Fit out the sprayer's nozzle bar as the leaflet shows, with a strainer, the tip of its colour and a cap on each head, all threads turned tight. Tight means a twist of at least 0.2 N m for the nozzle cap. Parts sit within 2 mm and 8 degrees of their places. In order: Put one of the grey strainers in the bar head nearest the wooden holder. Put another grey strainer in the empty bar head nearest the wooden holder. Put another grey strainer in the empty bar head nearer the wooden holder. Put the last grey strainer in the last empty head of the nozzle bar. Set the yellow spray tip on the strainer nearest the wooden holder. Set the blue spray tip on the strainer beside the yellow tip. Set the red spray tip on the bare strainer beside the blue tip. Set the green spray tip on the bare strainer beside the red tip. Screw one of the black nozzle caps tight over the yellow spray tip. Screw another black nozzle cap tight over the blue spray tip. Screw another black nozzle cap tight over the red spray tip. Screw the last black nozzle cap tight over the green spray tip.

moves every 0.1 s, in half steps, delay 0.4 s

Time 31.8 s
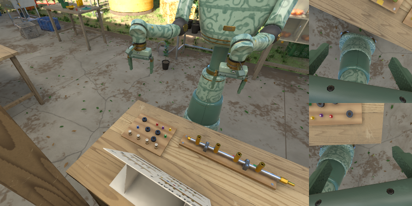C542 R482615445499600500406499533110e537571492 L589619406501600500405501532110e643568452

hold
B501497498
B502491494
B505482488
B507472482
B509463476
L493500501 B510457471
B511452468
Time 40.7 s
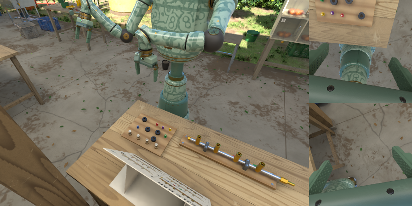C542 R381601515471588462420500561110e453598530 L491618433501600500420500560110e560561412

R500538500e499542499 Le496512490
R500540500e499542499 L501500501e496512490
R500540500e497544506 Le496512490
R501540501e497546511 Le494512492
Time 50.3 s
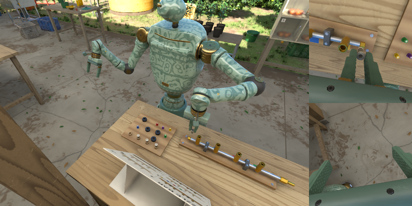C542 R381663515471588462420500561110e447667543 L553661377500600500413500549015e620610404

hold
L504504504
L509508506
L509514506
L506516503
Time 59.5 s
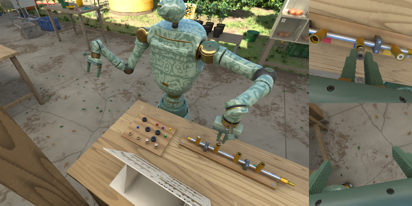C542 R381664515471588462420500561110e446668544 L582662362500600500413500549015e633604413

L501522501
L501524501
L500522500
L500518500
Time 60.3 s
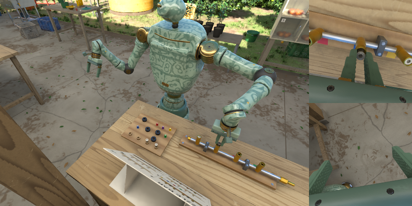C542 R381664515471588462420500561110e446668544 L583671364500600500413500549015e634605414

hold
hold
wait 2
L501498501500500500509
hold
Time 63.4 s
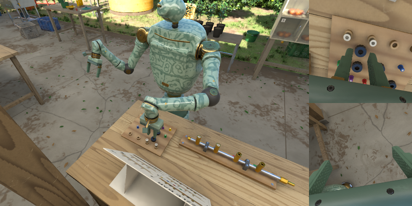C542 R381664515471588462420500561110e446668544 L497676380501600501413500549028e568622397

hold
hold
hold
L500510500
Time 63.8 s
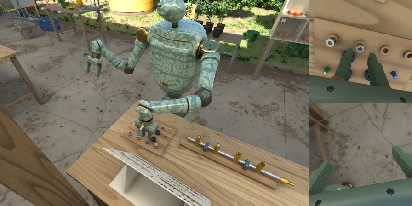C542 R381664515471588462420500561110e447667543 L491681381500600500413500549028e561626401

L500520500
L501524501
L501524501
L500518500
L500510500
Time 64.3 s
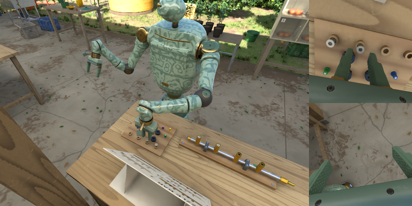C542 R381664515471588462420500561110e447667544 L491682381500600500413500550028e561626401

L500504500
hold
hold
L501498501500500500484
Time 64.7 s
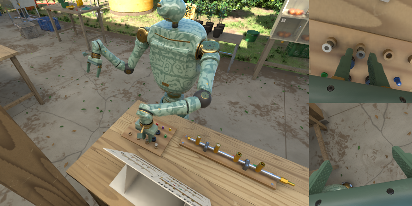C542 R381664515471588462420500561110e447667544 L492687381500600500413500549028e560629402

hold
hold
L500500500
hold
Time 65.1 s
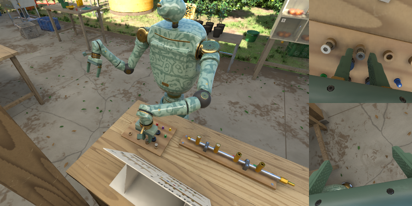C542 R381664515471588462420500561110e447667544 L492688380500600500413500549028e560629402

hold
L501482501
L503462500
L511438497
L527422493
L548420486
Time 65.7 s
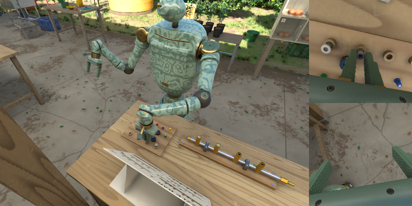C542 R381664515471588462420500561110e447667544 L492688380500600500413500549015e560629402

L566426481
L582438477
L590450474
L597468473
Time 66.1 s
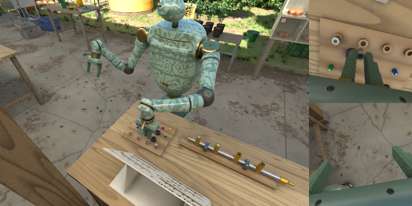C542 R381664515471588462420500561110e447667544 L494676380500600500413500549015e564623399

L602480471
L605492471
L605498471
L605500471
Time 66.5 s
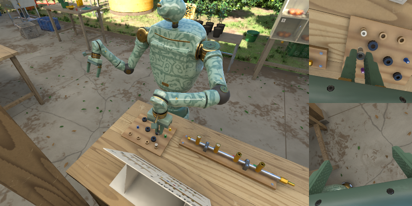C542 R381664515471588462420500561110e447667543 L510662375499600500413499549015e580616395

L603500473
L603500473
L602500471
L602500471
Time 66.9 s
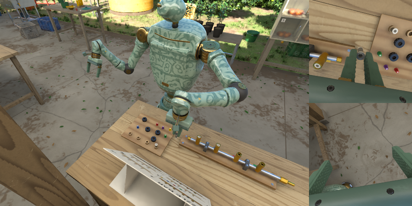C542 R381664515471588462420500561110e447667543 L532660369499600500413499549015e599613396

L602500471
L602498471
L602500471
L602500471
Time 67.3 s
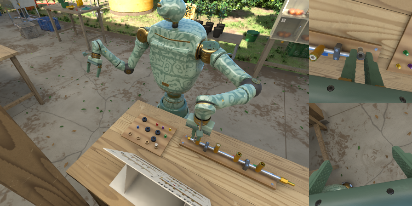C542 R381664515471588462420500561110e447667544 L554660363499600500413499550015e615611402

L602502471
L597506473
L589508476
L569508481
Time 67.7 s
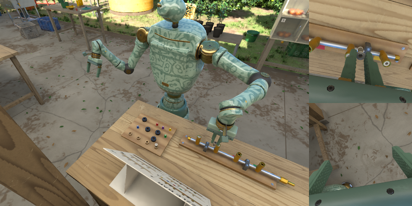C542 R381664515471588462420500561110e447667544 L576660357499600501413499549015e627607408

L547506487
L523504494
hold
hold
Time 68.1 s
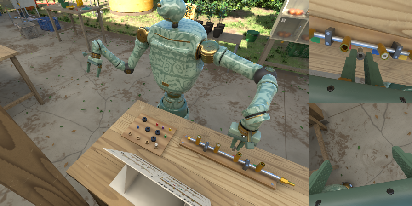C542 R381664515471588462420500561110e447667544 L597661352499600501413499549015e634604414

L500498500
L500500500
L501504504
L506510508
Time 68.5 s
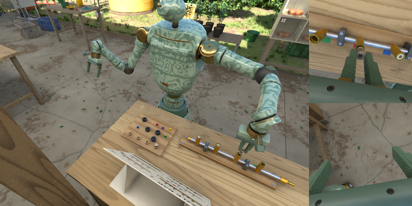C542 R381664515471588462420500561110e447667544 L604662350499600500413499549015e635603415

L506514508
L504516507
L501520504
L501522501
L500524500
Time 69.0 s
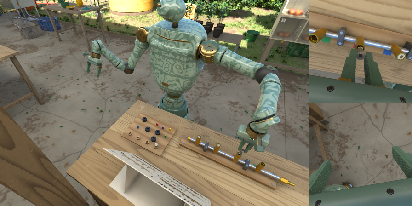C542 R381664515471588462420500561110e447667544 L604663351500600500413500549015e636603415

L500522500
L500520500
L500514500
hold
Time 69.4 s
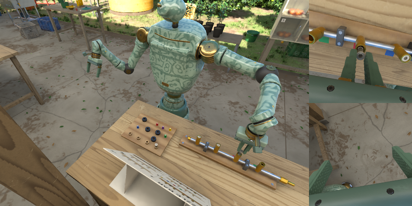C542 R381664515471588462420500561110e447667544 L605668352500600500413500549015e636603416

L500502500
hold
hold
L500498503500500500509
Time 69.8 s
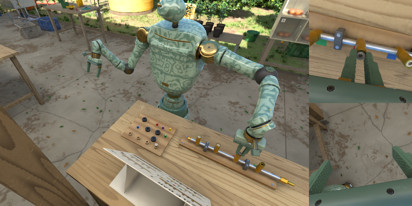C542 R381664515471588462420500561110e447667544 L605672351500600500413500549015e636604415

hold
hold
hold
L500496500
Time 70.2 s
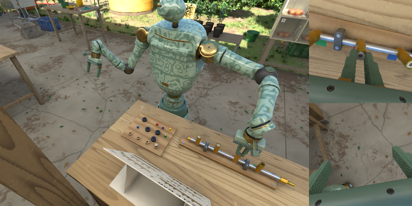C542 R381664515471588462420500561110e447667544 L605672351500600500413500549015e636604415

L500478500
L493458501
L463452509
L428460519
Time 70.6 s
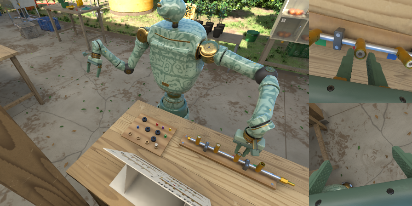C542 R381664515471588462420500561110e447667544 L605672352500600500413500549024e636604415

L405478522
L395492523500500500504
L394498524
L393498526500500500500
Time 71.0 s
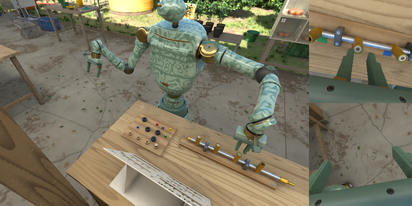C542 R381663515471588462420500561110e447667543 L601665352499600500413499549024e636603415

L393498526
L394498524
L394500524
L395500526
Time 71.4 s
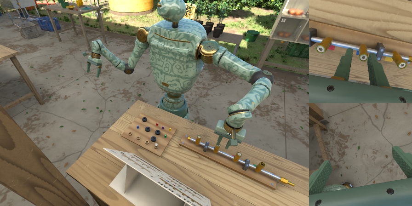C542 R381664515471588462420500561110e447667544 L580662357500600500413500549028e629607410

L394500527
L394500524
L394508524
L398520526
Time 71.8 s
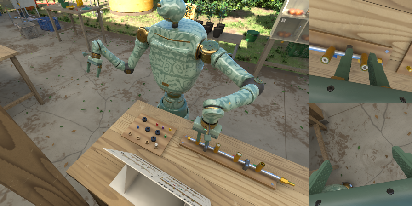C542 R381664515471588462420500561110e447667544 L557662362500600500413500549028e616613402

L403536524
L408550522
L418558520
L429560517
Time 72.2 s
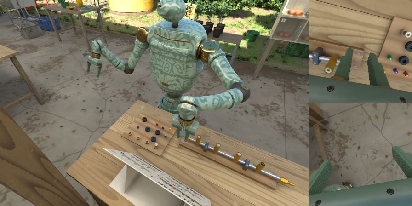C542 R381664515471588462420500561110e447667544 L533663367500600500413500549028e598616397

L445550513
L463536509
L484518504
hold
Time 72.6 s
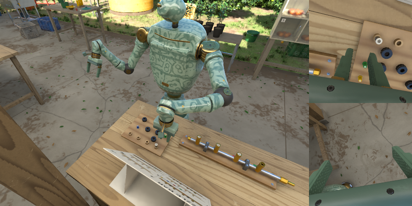C542 R381664515471588462420500561110e447667544 L513673371501600501413500549028e580622396

hold
hold
hold
L500510500
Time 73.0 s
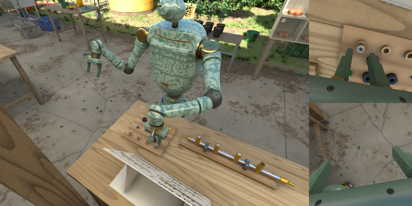C542 R381664515471588462420500561110e447667544 L505681373501600500413500549028e572626398

L500520500
L500524500
L500524500
L500518500
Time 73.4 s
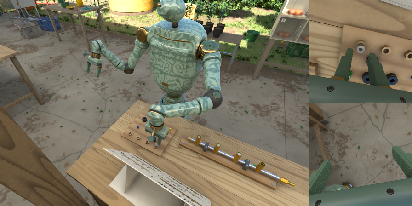C542 R381664515471588462420500561110e447667544 L505681373500600500413500549028e572626398

L500510500
hold
hold
L501500501500500500484
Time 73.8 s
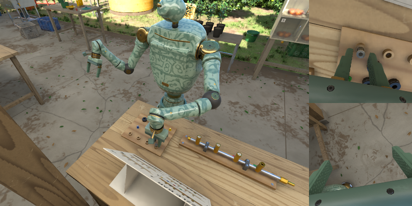C542 R381664515471588462420500561110e447667544 L505687373500600500413500549028e572628399

hold
hold
hold
hold
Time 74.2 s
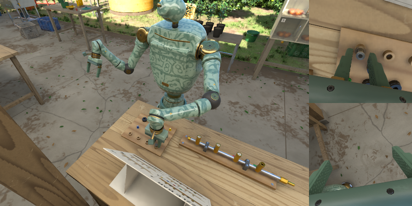C542 R381664515471588462420500561110e447667544 L505688373500600500413500549026e571629400

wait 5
L501482501
L503460500
L516432496
L532416490
L555416484
L575424479
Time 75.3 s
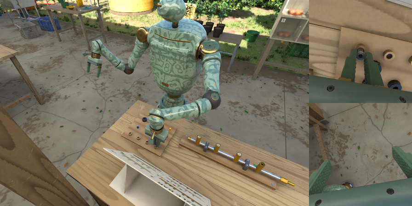C542 R381664515471588462420500561110e447667544 L505685373500600500413500549015e572627399

L589440473
L599454469
L606472467
L609486467
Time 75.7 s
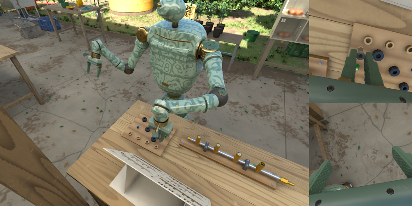C542 R381664515471588462420500561110e447667543 L511671371500600500413500549015e579620396

L609496467
L609500467
L609498467
L610500468
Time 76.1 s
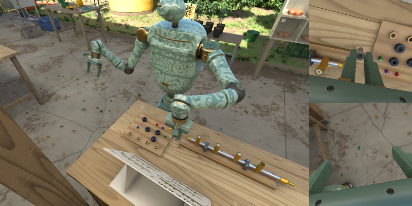C542 R381664515471588462420500561110e447667543 L532661365500600500413500549015e596614396

L609500467
L609500467
L609500467
L607500468
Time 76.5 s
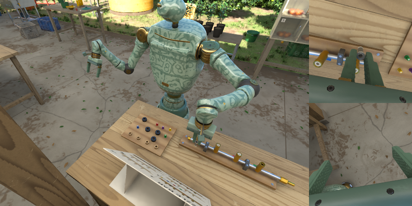C542 R381664515471588462420500561110e447667543 L555660358500600500413499549015e613612401

L607498468
L607500468
L606500467
L607502466
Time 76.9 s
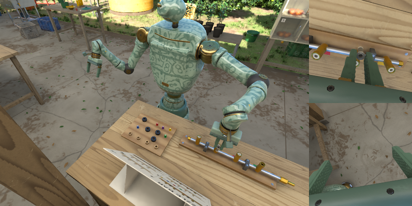C542 R381664515471588462420500561110e447667544 L579660351499600500413499549015e625608407

L605504469
L596508471
L573510477
L549510484
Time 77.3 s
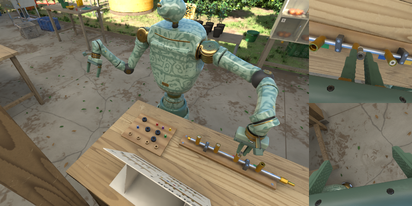C542 R381664515471588462420500561110e447667544 L602660345499600500413499549015e631606411

L525504491
hold
hold
hold
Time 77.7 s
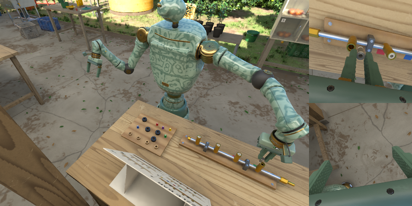C542 R381664515471588462420500561110e447667544 L622662339499600500413499549015e630606410

hold
hold
hold
L499498499
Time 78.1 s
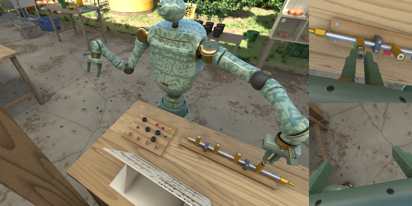C542 R381664515471588462420500561110e447667544 L626662338500600500413500549015e629607410

hold
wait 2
L503504506
L506510511
L506516511
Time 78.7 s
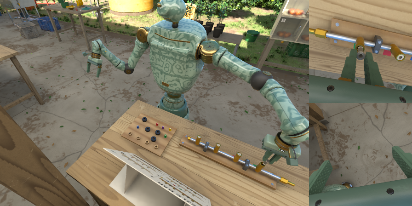C542 R381664515471588462420500561110e447667544 L625662337500600500413500549015e629607410

L504518507
L501520504
L501520501
L500522500
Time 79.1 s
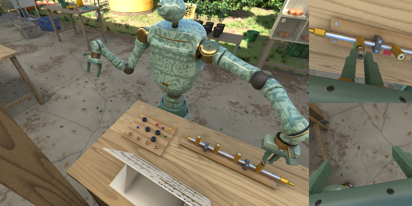C542 R381664515471588462420500561110e447667544 L626663338500600500413500549015e630606411

L500524500
L500520500
L500514500
L499508501
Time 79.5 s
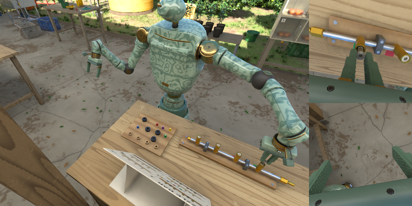C542 R381664515471588462420500561110e447667544 L626667339500600500413500549015e631607411

hold
hold
hold
L501498501500500500509
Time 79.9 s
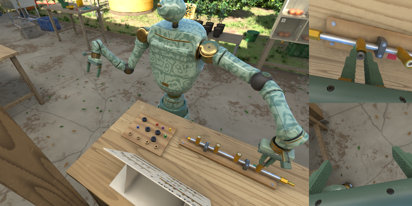C542 R381664515471588462420500561110e447667544 L626672339500600500413500549015e630609411

hold
hold
hold
L500488500
L500468500
